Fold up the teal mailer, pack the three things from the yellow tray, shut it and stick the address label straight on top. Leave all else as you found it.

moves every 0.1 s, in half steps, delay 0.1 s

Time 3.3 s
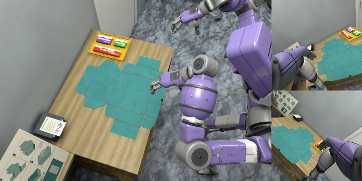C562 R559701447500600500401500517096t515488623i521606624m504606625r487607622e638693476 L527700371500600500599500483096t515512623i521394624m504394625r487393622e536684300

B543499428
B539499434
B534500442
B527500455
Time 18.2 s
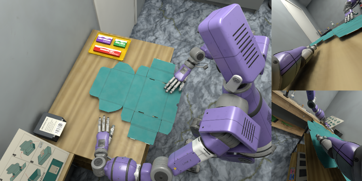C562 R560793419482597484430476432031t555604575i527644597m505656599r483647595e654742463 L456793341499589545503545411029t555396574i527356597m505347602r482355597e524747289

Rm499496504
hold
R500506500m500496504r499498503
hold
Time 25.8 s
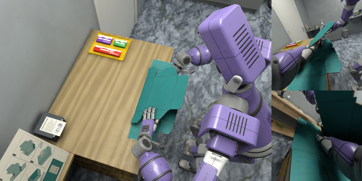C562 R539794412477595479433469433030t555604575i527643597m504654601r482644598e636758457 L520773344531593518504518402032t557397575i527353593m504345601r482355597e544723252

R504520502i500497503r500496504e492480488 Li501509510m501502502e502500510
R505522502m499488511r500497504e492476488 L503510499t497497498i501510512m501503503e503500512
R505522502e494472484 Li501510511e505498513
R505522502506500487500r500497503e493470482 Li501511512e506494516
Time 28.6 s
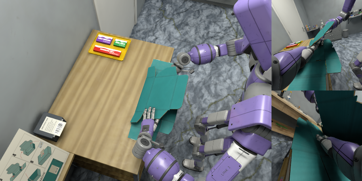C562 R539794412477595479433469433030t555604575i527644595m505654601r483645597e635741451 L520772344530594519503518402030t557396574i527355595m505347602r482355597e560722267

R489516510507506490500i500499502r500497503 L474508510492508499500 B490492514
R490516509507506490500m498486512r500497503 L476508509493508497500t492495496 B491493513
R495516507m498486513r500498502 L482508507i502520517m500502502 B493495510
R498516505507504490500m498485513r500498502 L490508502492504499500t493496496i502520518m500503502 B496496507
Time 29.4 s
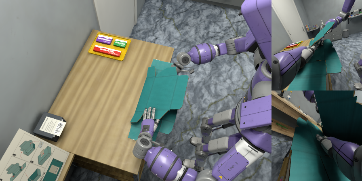C562 R539794412477595479433469433030t555604575i527644596m505654601r483645597e635741453 L520772344529594519504519402030t556397575i527356596m504347602r482355597e564723272

R501520503 Li501521518
Ri500496504 Lt491494494i501520517
Rm497485514
R504518502i499497503m497485514 Li501521517
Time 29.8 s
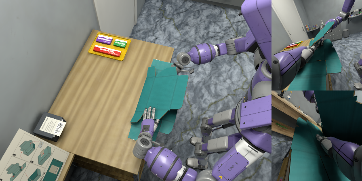C562 R539794412477595479433469433029t555604575i527643597m505653602r483644598e635741453 L520772344529594519504519402030t556396574i527356596m504347602r482355597e564723272

R504520502508500488500i500499501
Ri500499501m497485514r499499502
Li502521518
L490494498500500500500
Rm497484515r500499501 L472480490498500499500
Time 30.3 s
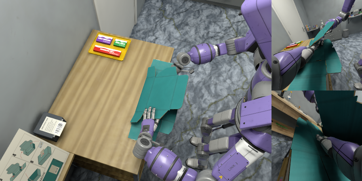C562 R539794412477595479433469433030t555604575i527644596m505654601r482645598e635741453 L520772344529594519504519402030t556396574i527356596m504347602r482355597e564723272

Rm496484515r500498502 L456468481493500497500t491494495
Ri499498502r499499501 L447464476488500497500i501519516
Rr499498502 L444466479490500498500
Ri499497503m495483516r498499501 L440466482490500502500i501517513
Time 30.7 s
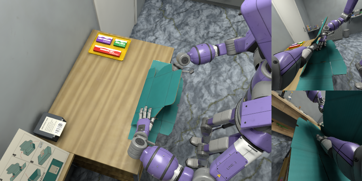C562 R539794411478595479434470432030t555604575i527644596m505654601r483645598e634741452 L510764342529594516504516401024t555394570i527361602m504347602r482355597e558720275

Rr499498502 L439468488491500505500t491497499i501516513
Rm495483516 L439472495490500507500t492498500i502512509
Ri499497503m495483516r498499500 L437478498493500506500
Ri499497504m495483516r498499499 L432486500492500508500t495498500i502507505
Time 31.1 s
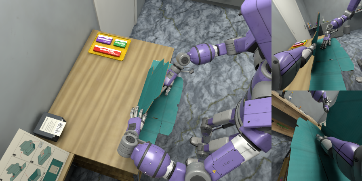C562 R539793411478595479434469432030t555604575i527643596m505654601r483645598e634741452 L500759341524596512504512401021t552393571i526367607m504347602r482355597e551716281

Ri499497503r498499499 L432494500491500509500t497499500i502502502
Ri499497504r498500498 L433502499488502512500t499500501i502499499
Ri500497503r498501497 L440510493485504515500t499501503i501499499
Rm495483515r498502496 L452518485481506518500t502502502i499489490
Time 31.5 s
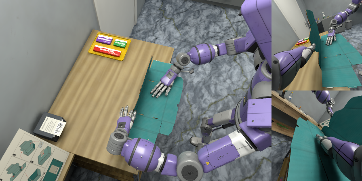C562 R539793411477595479434469432030t555604575i526643597m505654602r482645598e634741452 L486758340517598506503505400019t550392571i528369609m504347602r482355597e543710291

Rr498502495 L466522474478506521500t502502502i499489490
Rr499502495 L479526464475508522500t502502502i499491491
Ri499497504r499503493 L491524465478508519500t504502501i499496495
Rm494482516 L498516479488506512500
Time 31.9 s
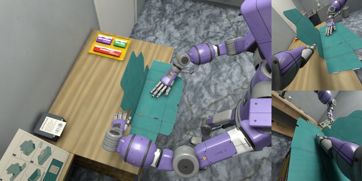C562 R539794411478595479434470432030t555604575i527644596m505654601r481646597e634741452 L480763333503599490498490401027t552395574i527358598m504347602r482355597e543709290

Rr500501497 L498504495496502505500i500499499
Ri500496504r501498503
Rm494481517r501499503
Rr501498504 L499502502
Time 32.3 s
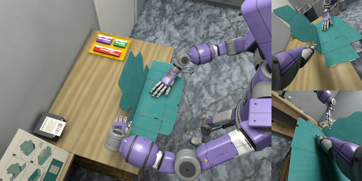C562 R539794411478595479434470432030t555604575i527644596m505654601r482647594e634741452 L480764331499599486497486401029t555396574i527357597m504347602r482355597e544710289

Rr501498503
Ri500496505 L499504502
Rm494480517 L497504503
hold
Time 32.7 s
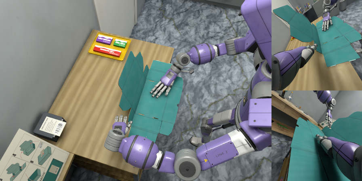C562 R539794411478595479434470432030t555604575i527644597m505654601r482645597e634741452 L480764331500599486497486401029t555396574i527357597m504347602r482355597e544710289

Rm494480517
hold
Rm494480517 L499502502
L500520504498494499500
L501542512494486499500
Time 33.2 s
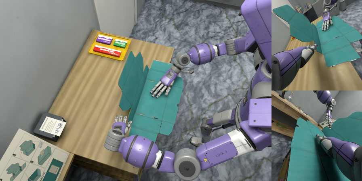C562 R539793411478595479434469432029t555604575i527643597m505654602r482645597e634741452 L479765332500599486499486401029t555396574i527357597m504347602r482355597e544710290

Ri500497504 L506558516492480499500
L508558517494480499500e511518500
Ri500498503 L517534501496492500500
Ri500497503 L531506485496508500500
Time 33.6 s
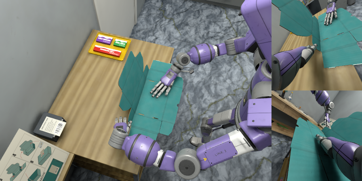C562 R539793411478595479434469432030t555604575i527644597m505654601r483645597e634741452 L482775334502598481510481402029t555396574i527357597m504347602r482355597e546714290

Ri500496504m493480518 L537486477497520501500
Ri500497502 L538482478498524499500
L540478489497524497500
Rm493481516 L542480503494520493500
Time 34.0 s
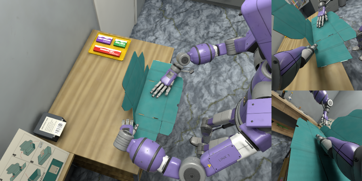C562 R539793411477595479434469432029t555604575i527643598m504653602r483645597e634741452 L491771330499598479493479403029t555396574i526357597m504347602r482355597e549713282

Ri500498501m493482516 L544480519492514492500
Ri500498501 L545480527493510490500
Ri500499500 L545484537496502489500
Ri500500499m493481516 L544490544499492488500
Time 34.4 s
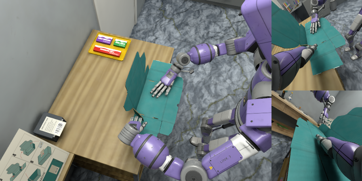C562 R539793411478595479434469432029t555604575i526643598m504653602r483645597e634741452 L499768334503597475487475404028t555396574i526357597m504347602r482355597e550713280

Ri501500498 L544496548499478488500i502499499
Ri501501497 L540498544499468488500
Ri501502496m493481516 L538500543499464488500i500499500m501500500
Ri501502495 L535500544500462491500i499500500
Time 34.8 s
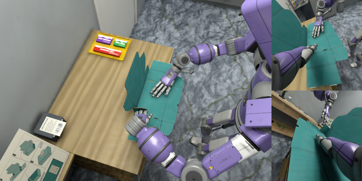C562 R539794411478595479434469432030t555604575i527644597m504654601r483645597e634741452 L509767343515596475505475403029t555396574i528356596m504348603r482355597e551715280

Ri501503494 L530500546500462491500
Ri501503494r500499501 L524502545500464489500m501499499
Ri501503494 L515502535501474492500
Ri501503494m494479517r500499502
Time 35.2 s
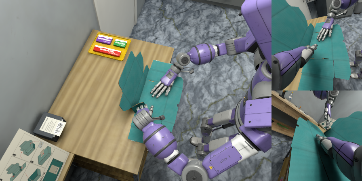C562 R539794411478595479434470432031t555604575i527646594m504655600r482645596e634741452 L514767352527594481526474407028t555396574i527356596m504348603r482355597e552718282

Ri500501498 L501502503500498500500m501498499
Ri499500500m494479518
R505520509m495478518r500499501 Lm501498498
Ri500499501r500498502
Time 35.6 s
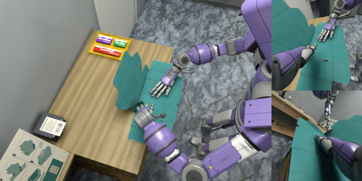C562 R539794411478595479434470432030t555604575i527645595m504654601r482646597e634741452 L515767352527594481527474407029t555396574i527356596m505346602r482355597e552718281

L509502495502500501500m500502502
Rm495478519 L543504477506496507500m500499498
Ri500499500m495478519 L577506464511492514500m500502501
Ri500500499 L598514471512492516500m499496495e571484404
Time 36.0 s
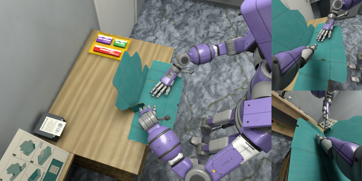C562 R539793411477595479434469432030t555604575i527644597m504653602r482645597e634741452 L525768347521597487532481407027t555396574i527356596m505350607r482355597e559718272

R505522509i500499500 L603520489513492515500m499497495
Ri500500499m496479518 L603528509514494513500
Ri500500498 L600532520514494513500m500500499
Ri500500498 L599534524513494515500
